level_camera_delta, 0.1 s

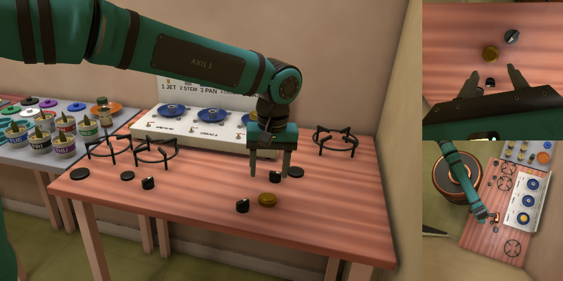R 127 447 658, 0 100 1, -99 0 10, 63. Camera 522, -1 48 88, 100 2 0

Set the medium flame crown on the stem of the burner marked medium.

R499519478499506499500
